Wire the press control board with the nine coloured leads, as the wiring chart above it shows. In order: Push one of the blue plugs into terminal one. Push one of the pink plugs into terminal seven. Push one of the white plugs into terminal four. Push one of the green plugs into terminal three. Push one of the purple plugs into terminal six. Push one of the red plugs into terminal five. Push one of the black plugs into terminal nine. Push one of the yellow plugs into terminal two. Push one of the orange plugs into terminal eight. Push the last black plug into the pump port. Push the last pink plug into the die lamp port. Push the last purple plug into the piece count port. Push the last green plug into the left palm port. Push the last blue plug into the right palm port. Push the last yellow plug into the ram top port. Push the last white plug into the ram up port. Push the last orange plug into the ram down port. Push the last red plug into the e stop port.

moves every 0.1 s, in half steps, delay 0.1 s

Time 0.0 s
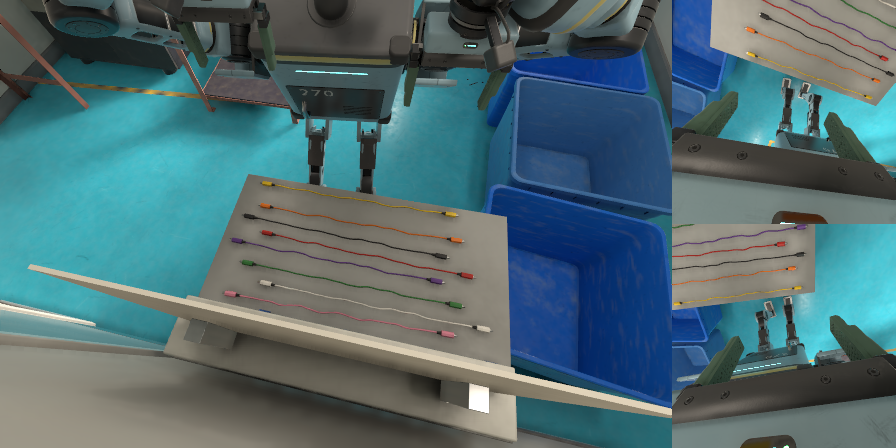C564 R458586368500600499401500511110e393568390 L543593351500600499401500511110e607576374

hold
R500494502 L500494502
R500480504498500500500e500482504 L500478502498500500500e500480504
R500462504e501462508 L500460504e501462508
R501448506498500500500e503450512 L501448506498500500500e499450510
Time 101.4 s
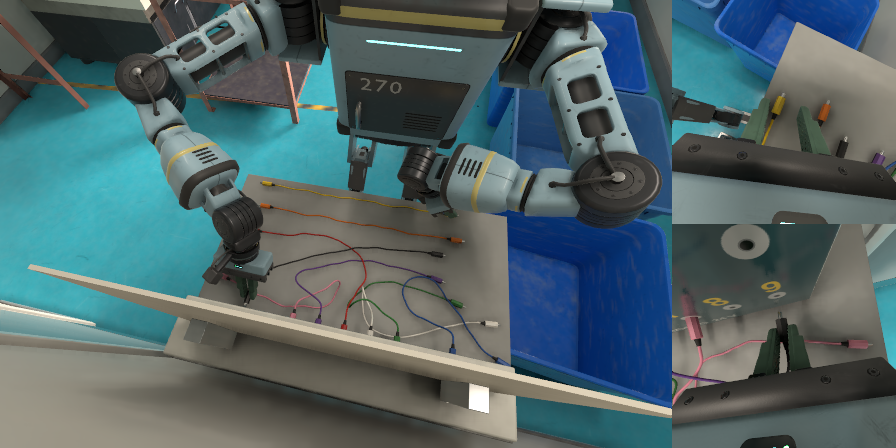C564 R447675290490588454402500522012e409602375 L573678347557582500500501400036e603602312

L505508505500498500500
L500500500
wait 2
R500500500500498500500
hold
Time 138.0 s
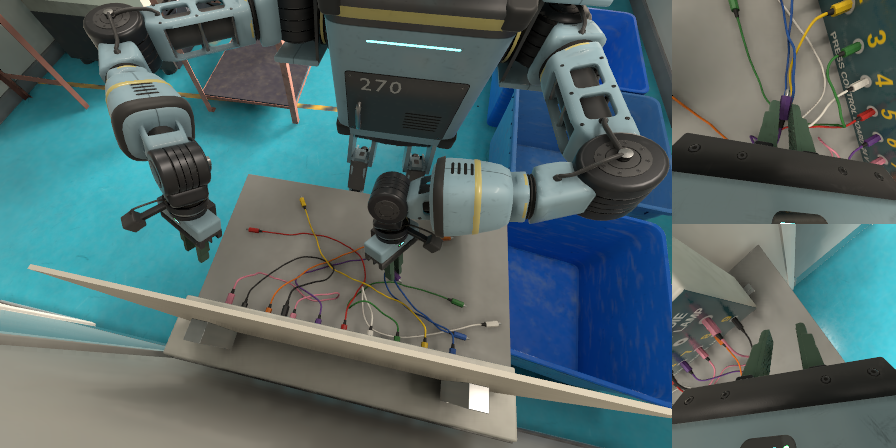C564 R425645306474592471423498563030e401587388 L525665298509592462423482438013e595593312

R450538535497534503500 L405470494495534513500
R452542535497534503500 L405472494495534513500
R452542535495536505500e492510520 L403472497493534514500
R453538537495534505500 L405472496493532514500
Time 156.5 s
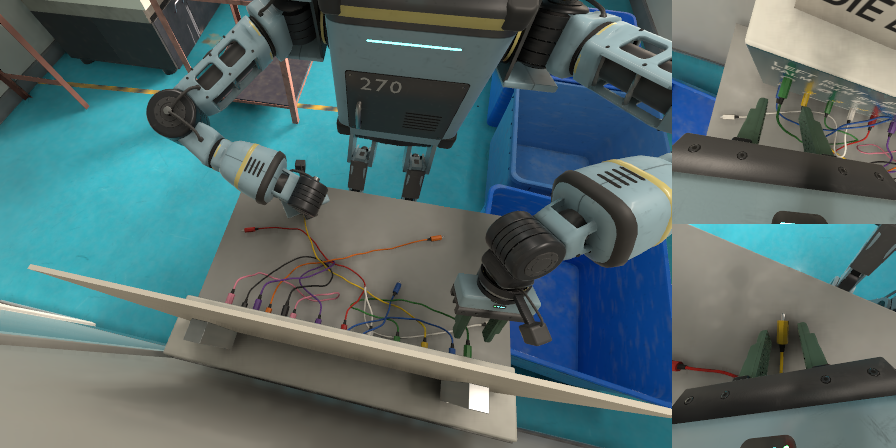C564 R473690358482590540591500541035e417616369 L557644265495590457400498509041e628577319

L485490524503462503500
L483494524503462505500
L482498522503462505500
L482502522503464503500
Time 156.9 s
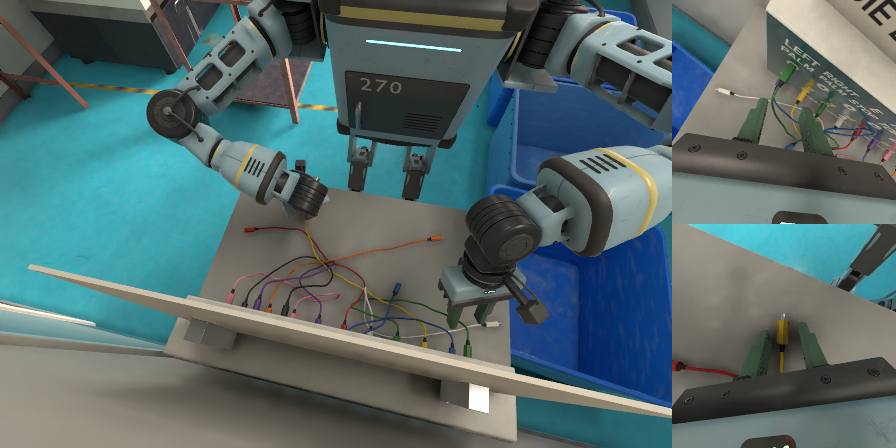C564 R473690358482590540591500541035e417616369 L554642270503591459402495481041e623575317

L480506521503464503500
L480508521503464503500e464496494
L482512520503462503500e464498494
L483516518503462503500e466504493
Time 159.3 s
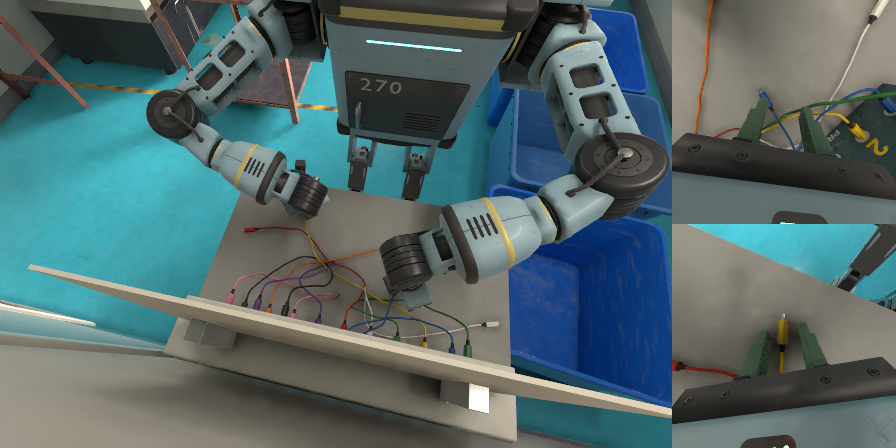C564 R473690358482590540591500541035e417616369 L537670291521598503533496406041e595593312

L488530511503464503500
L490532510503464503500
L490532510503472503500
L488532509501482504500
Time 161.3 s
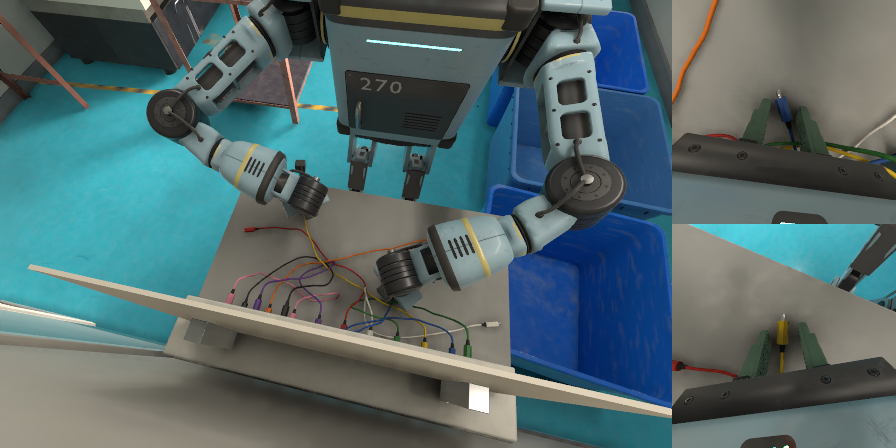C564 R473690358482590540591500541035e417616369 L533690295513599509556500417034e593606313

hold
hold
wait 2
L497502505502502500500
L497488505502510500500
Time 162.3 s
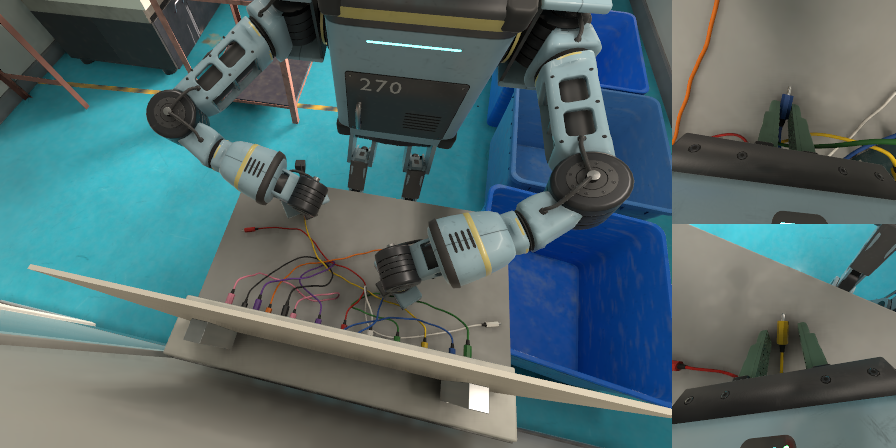C564 R473690358482590540591500541035e417616369 L533685295515599506545498411012e593602313

L502474498497536495500
L501474496499538494500
L501472496499538494500
L501474496497536497500
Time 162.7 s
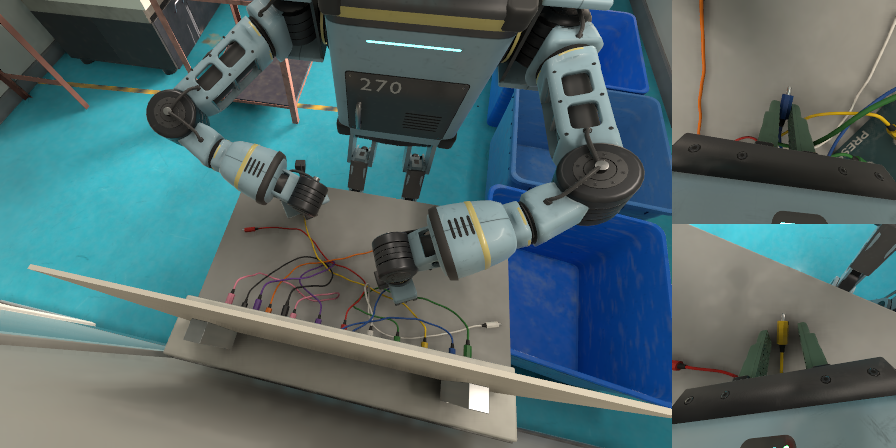C564 R473690358482590540591500541035e417616369 L533679295520598499519495402012e593598312

L501474496497536497500
L501474496497536495500e498472500
L501474494497536495500e500470500
L503474493497536495500
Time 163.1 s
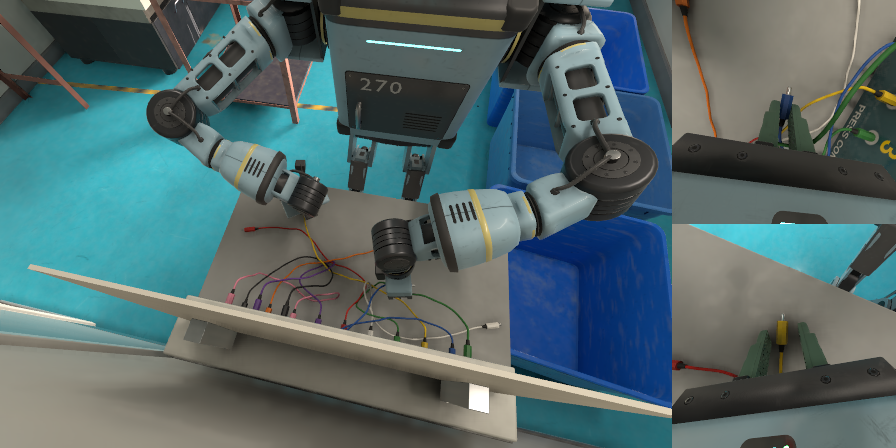C564 R473690358482590540591500541035e417616369 L533673294522597490491492401012e593592312

L504474491497538495500
L504474489497536497500
L506476489497536497500
L505476487497536495500
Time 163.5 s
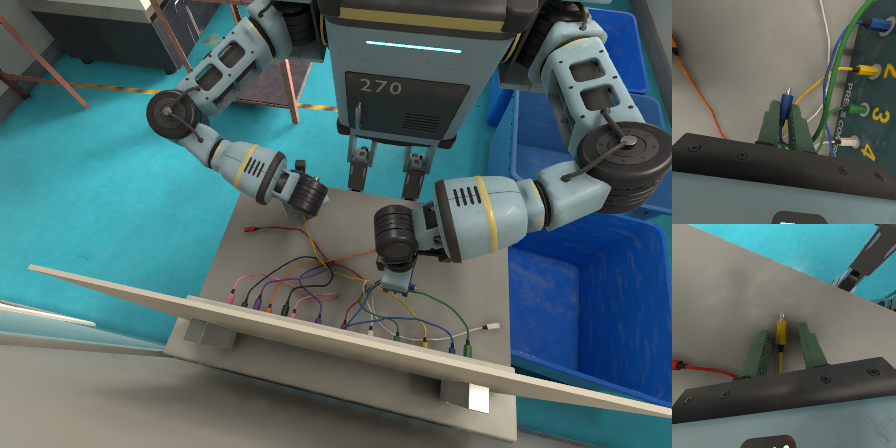C564 R473690358482590540591500541035e416616369 L534667292521596482464491407013e594587312

L507478484497538495500
L509480484497538497500
L508480482497536497500
L508482480497536495500
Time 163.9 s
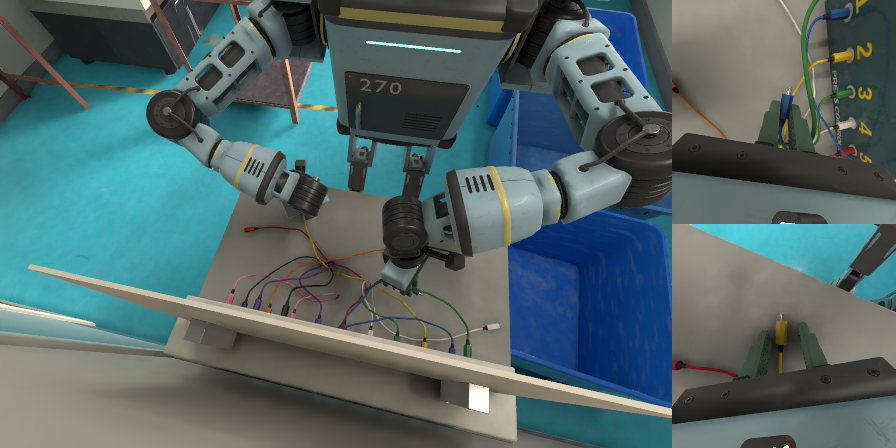C564 R473690358482590540591500541035e417616369 L536662289518595473439490422013e598583313

L510484479497536495500
L512484479497536495500
L510486479497536497500
L511486477497536497500
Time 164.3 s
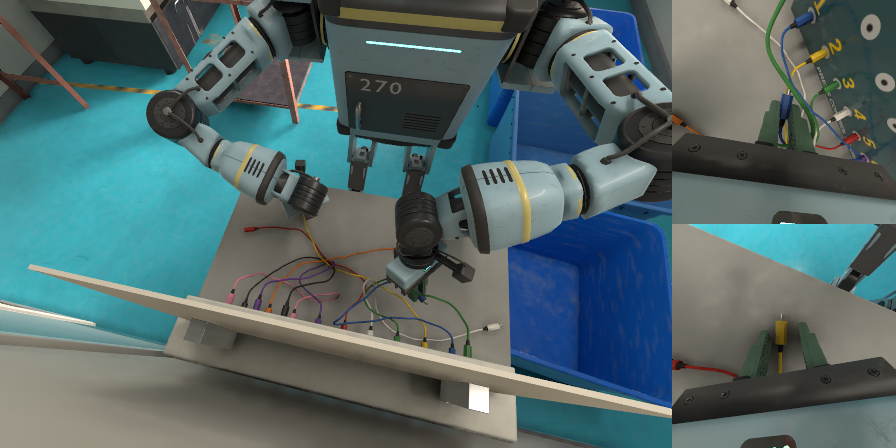C564 R473690358482590540591500541035e417616369 L538658285514593467419491442013e602580313

L512488479497536497500e526484505
L512488479497538495500
L509488477497538495500
L509490476497536497500
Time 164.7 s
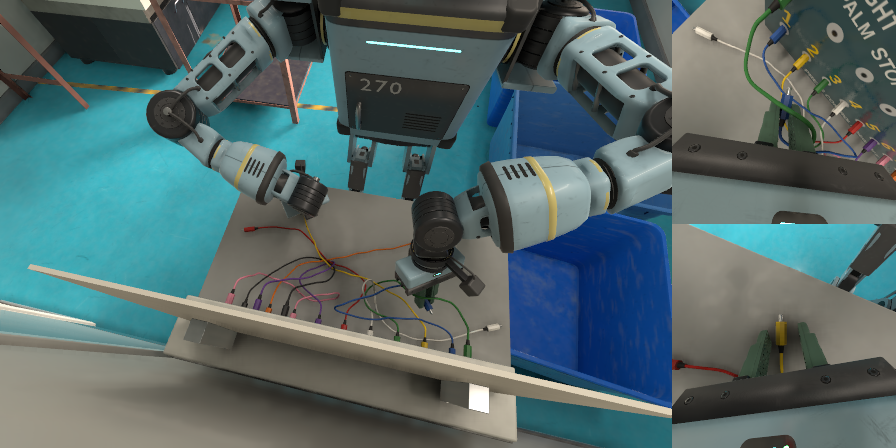C564 R473690358482590540591500541035e417616369 L541655281507592461406493467013e608577314

L509492476497536497500
L509492476497536495500
L507494476497536495500
L507496474497538497500
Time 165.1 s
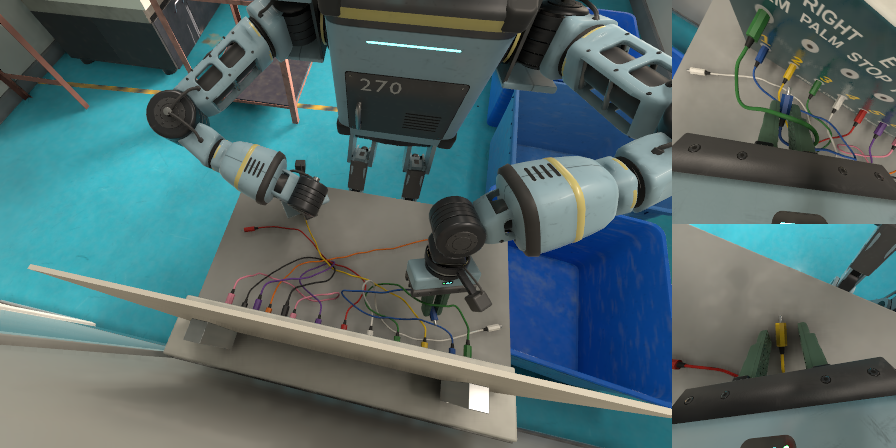C564 R473690358482590540591500541035e417616369 L543653276499591458400497494013e614577315

L504500471497534497500
L501508469497524497500
L498512472498516498500
L499510484
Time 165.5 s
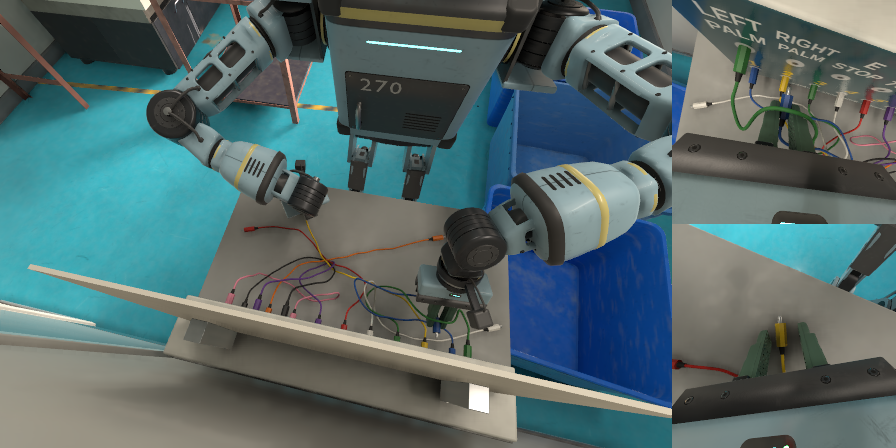C564 R473690358482590540591500541035e417616369 L544653270492590457402500518013e617578315

hold
hold
L496498493506500499500
L493496485510500498500
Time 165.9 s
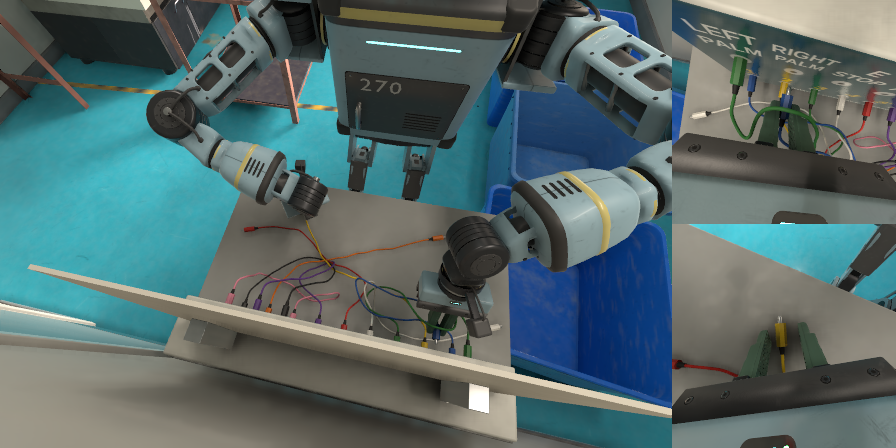C564 R473690358482590540591500541035e417616369 L544654268490590457402500521013e618579315

L492498481
L494500483
L494500483
L494500483e487496499
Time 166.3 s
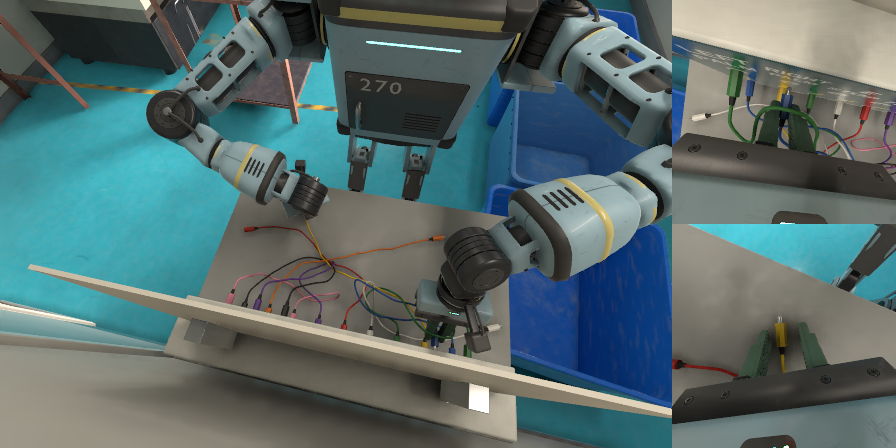C564 R473690358482590540591500541035e417616369 L543653264491592461402500521013e615580314

L496500480
L493498479
L492498475498502500500
L492498473
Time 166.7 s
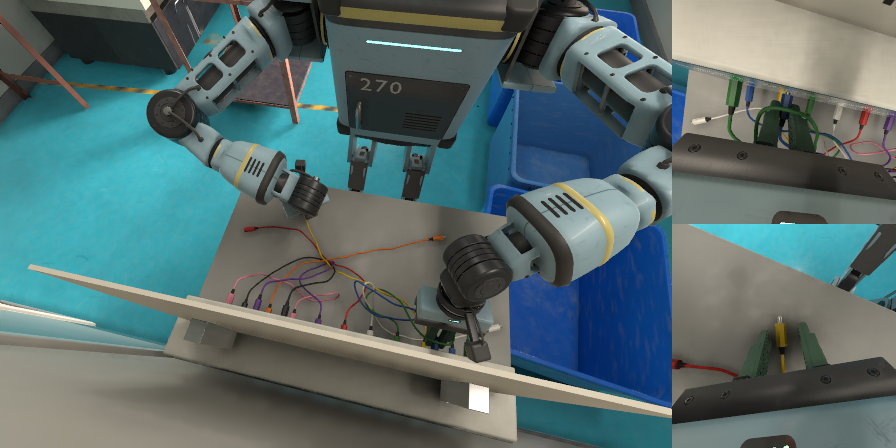C564 R473690358482590540591500541035e417616369 L542653262492592462402500521013e613579314

L492498475
hold
L495498485
L496500493
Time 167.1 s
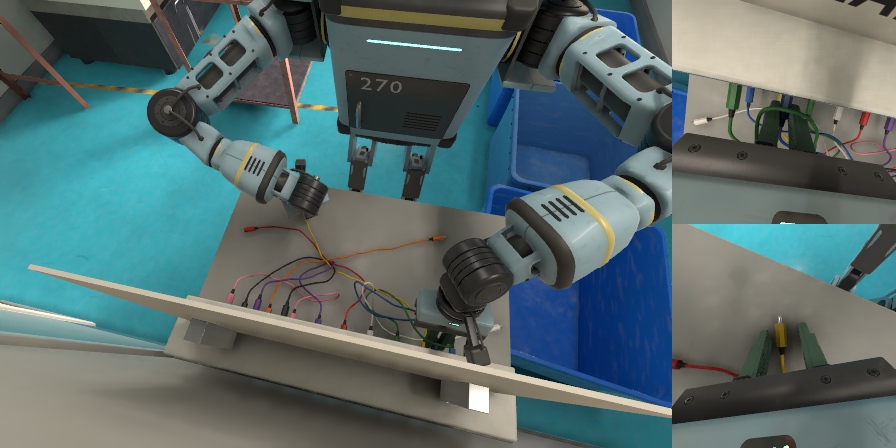C564 R473690358482590539591500541035e416616369 L542653261493593464402501522013e612580314

L497500495
hold
hold
L495500497
L496500501
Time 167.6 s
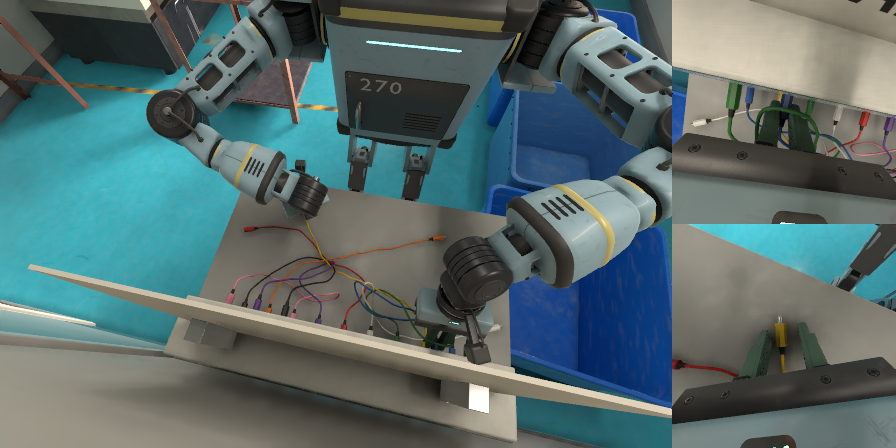C564 R473690358482590540591500541035e416616369 L542653261492592462402500522013e613580314

hold
L497500503
hold
hold
R499506496 L494500491
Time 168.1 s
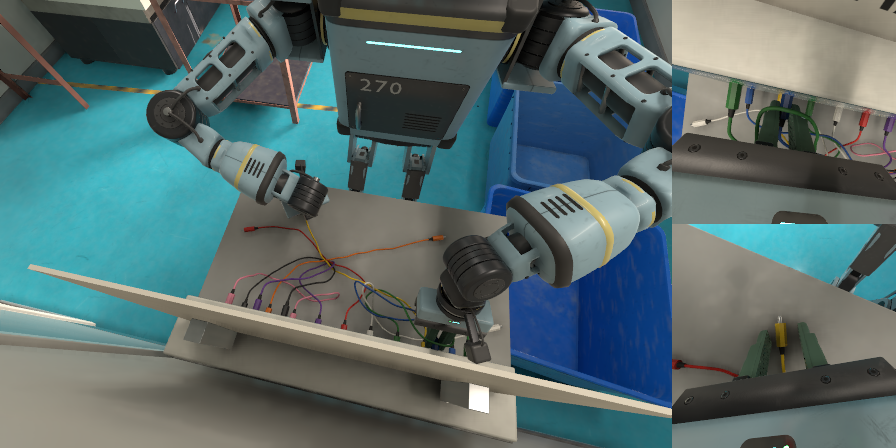C564 R473690358482590540591500541035e417616369 L542653261492592461402500522013e613579314

R501506494500500500465 L492500481500500500518
L493500487
R499502494 L498498500498500502526
R499484496498492498500 L509486533
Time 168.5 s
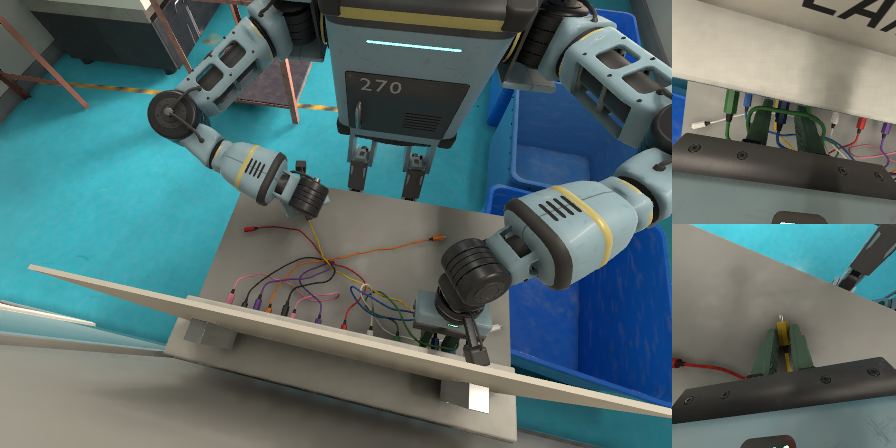C564 R473690357481589541591500541013e417616368 L541653260492592461402500521036e612580314

R501462496498484498500 L517466551500496500500
R504450491498474500500 L522460555500482498500
R509452484500466500500e517468474 L530468545500468498500
R512458473502464500500 L539476530500464498500
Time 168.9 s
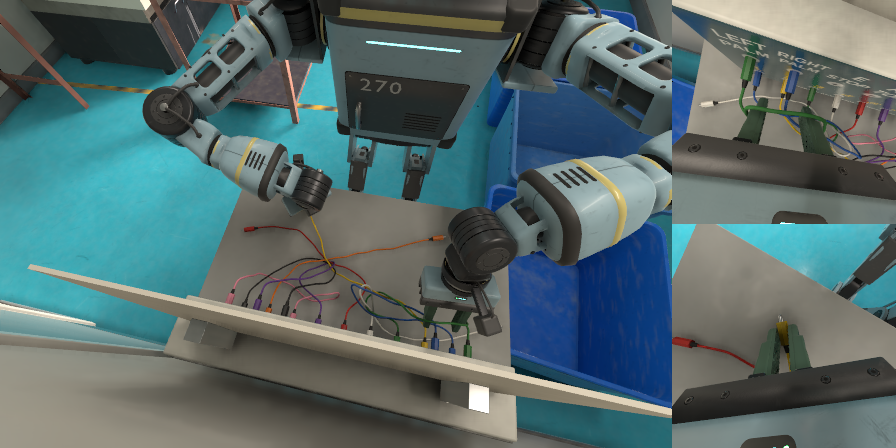C564 R473682356476590536584500554012e417613367 L545646270495592460401500512041e617575316

R515464466502464500500 L549480518500462500500
R520472463500464500500e535470462 L555492508500462500500
R522474460500462500500e540458458 L557500500500462498500
R524478458500462500500e539464463 L554512496500462498500
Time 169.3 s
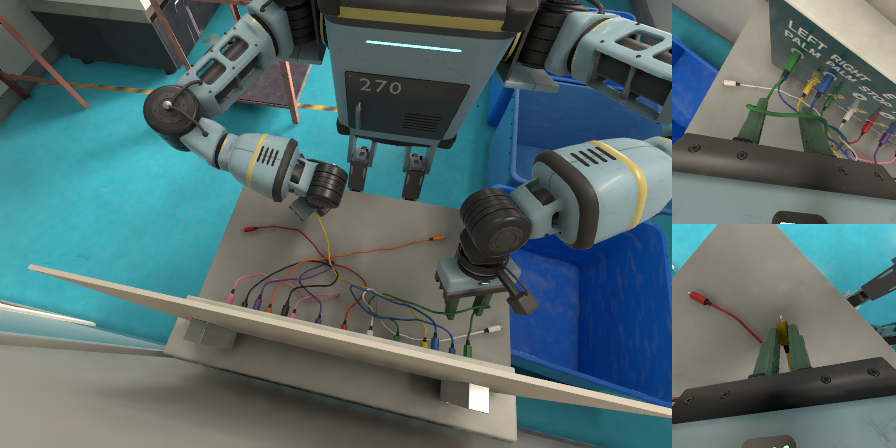C564 R477674348467590529566500575012e423607359 L556643274507591460401500484041e622571318

R524482458500464500500e538476469 L553524497500462498500
R524482458500464500500e539470471 L549534501500460498500
R525480458500464500500e539460471 L544540507500460498500
R528480459500464500500e538466475 L544546513501460496500
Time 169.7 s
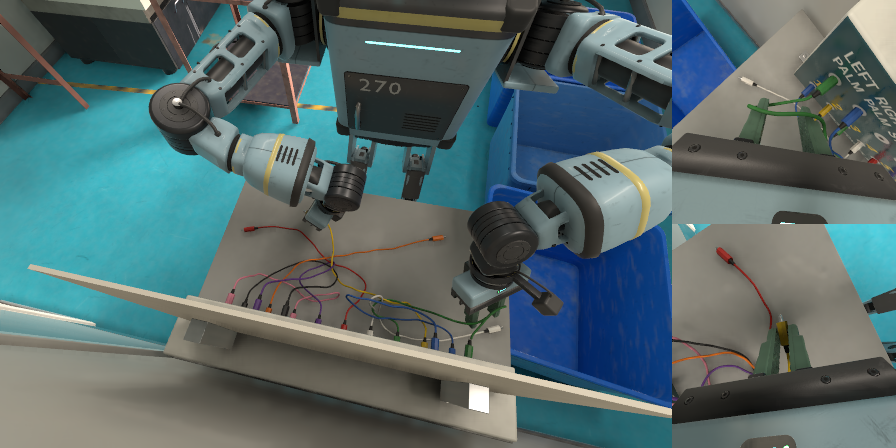C564 R482670339460590519542500591012e432599352 L565648272517591461410499457038e624572318

R528480459498464498500e533478481 L547552518503460495500
R528478459498464498500 L550556522505458495500
R530480461500464500500 L559568524508456492500e490530490
R534478458500462502500 L569578526510454490500
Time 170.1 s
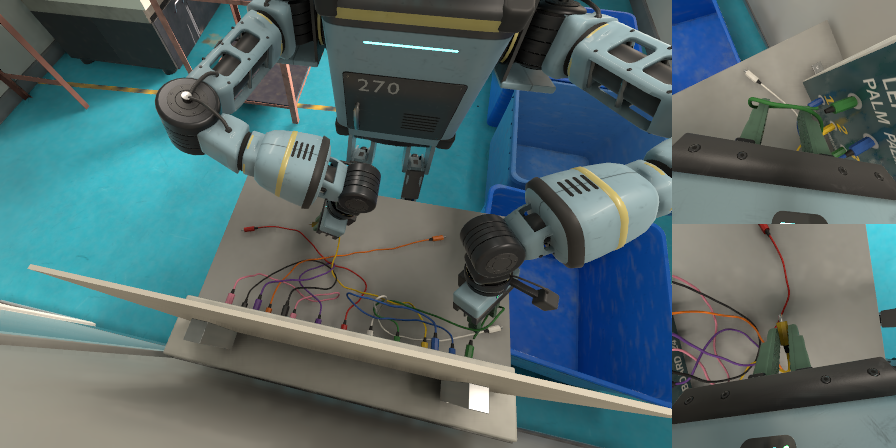C564 R487666329457590507516500599012e439593348 L567655272523590463423494436037e623576317

R535480455498462500500 L579590525514450489500
R507500505500506500500 L510500500500502502500 B500500500
R497504523500522502500 L510494500503512497500
hold
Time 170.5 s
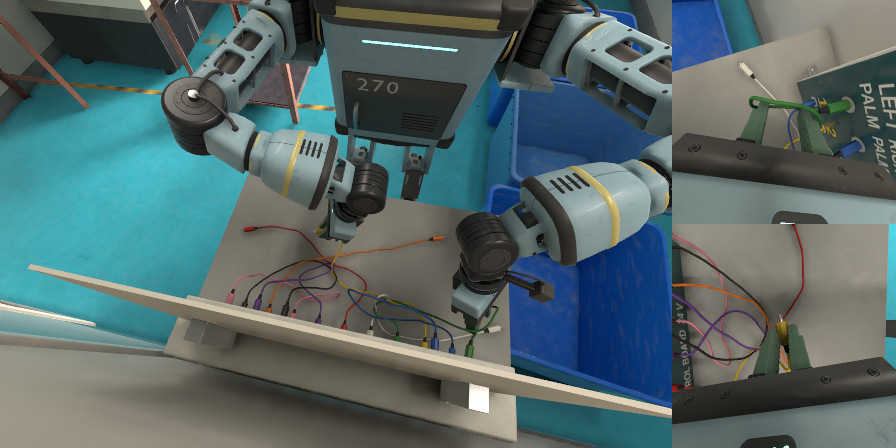C564 R489666327457590504507499600012e443592346 L565654271520589458428484433037e622576317

R503492497
hold
hold
L526518507507494494500
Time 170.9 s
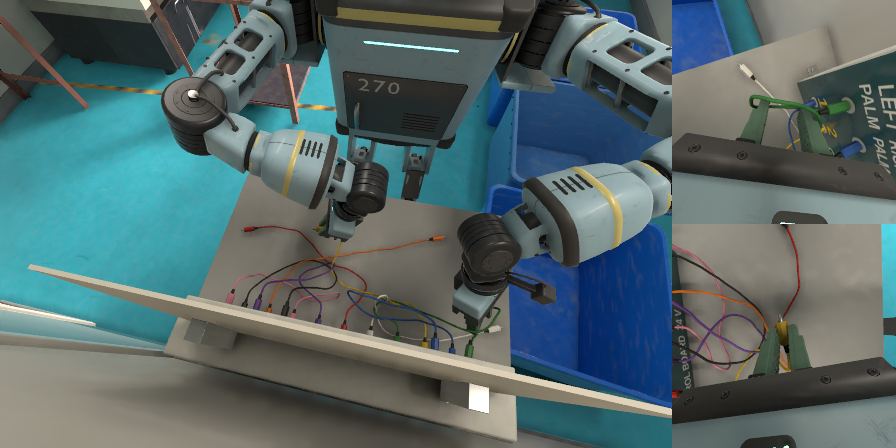C564 R489665327456590504508500600012e442592346 L566655271521589460429486431037e622577317

L526518507507494494490
L521516503507494494490
L510512500507494494490
L502502502507496494490
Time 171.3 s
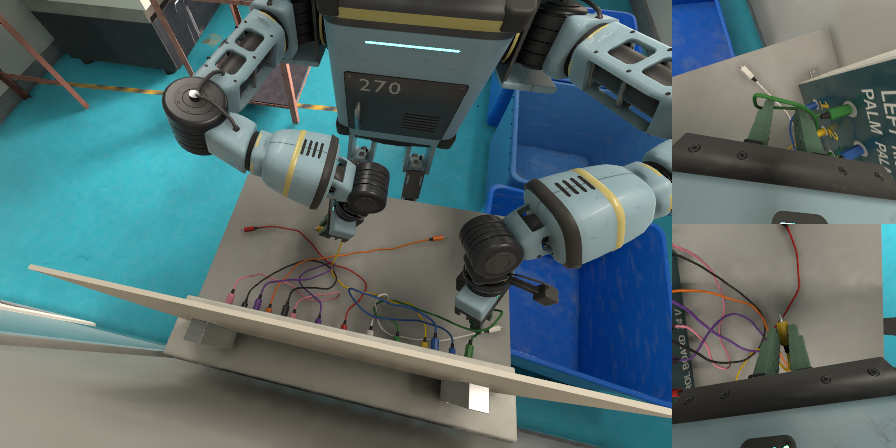C564 R489665327456590504508500600012e442592346 L567655270522589461429487431027e622577317

L497492503505498495497
L484472501
L481466506
L481464508
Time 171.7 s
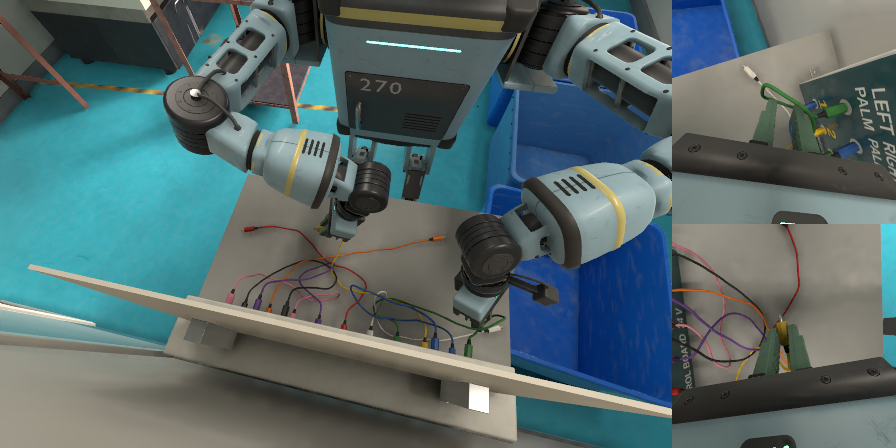C564 R490664327456590504508500600012e442592346 L565651271525590463430490429020e620576316

L484464510
L491476506
L497492503
hold
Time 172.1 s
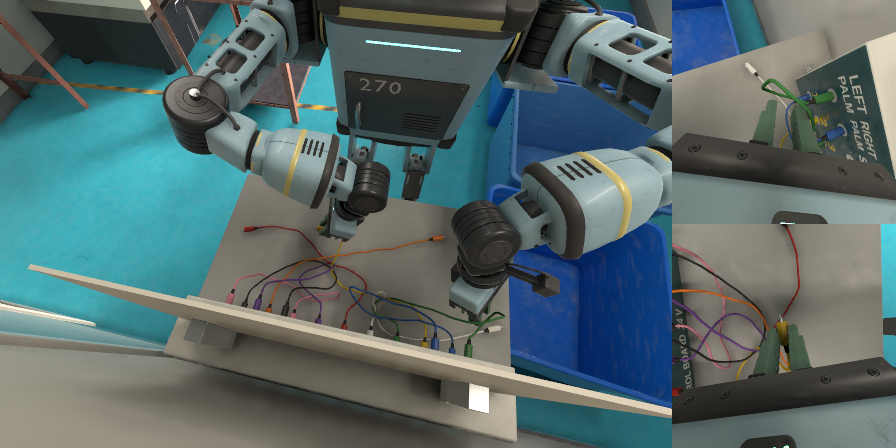C564 R489664327456590504508500600012e442592346 L562645273525590463430490429020e618572317

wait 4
L500502500
hold
hold
L488500509e488492501
L477500517
